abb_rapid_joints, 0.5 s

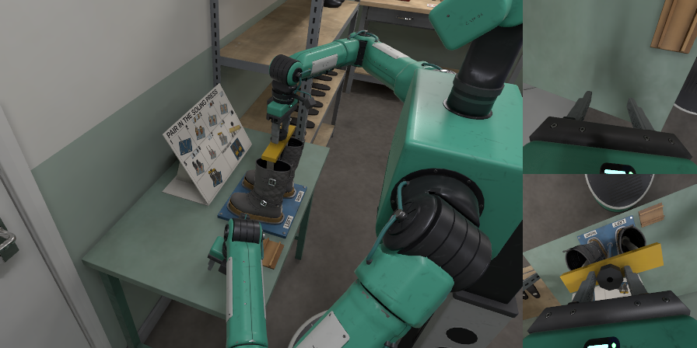R joints 84 57 -83 126 -92 94 -103, 463 -241 304, 0 0 -100, 15 99 0, 54. L joints 30 37 -60 119 -149 87 156, 477 135 76, 30 -8 -95, -95 -5 -30, 67. Torso joints 703. Base. Camera 198 667 906, 26 -73 -63, -93 -36 4
T_ROB_R: MoveAbsJ [83.9,57.1,-82.7,125.6,-91.8,93.8,-103.1], vmax, fine, tool0;
T_ROB_R: g_MoveTo 53.8;
T_ROB_L: MoveAbsJ [29.7,37.3,-59.7,118.7,-149.3,86.9,156.3], vmax, fine, tool0;
T_ROB_L: g_MoveTo 66.9;
Set_torso [702.7];
Set_base [0.0,0.0,0.0];

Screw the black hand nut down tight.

T_ROB_R: MoveAbsJ [83.7,57.2,-82.4,125.4,-91.7,93.9,-113.5], vmax, fine, tool0;
Set_base [0.2,0.1,0.0];
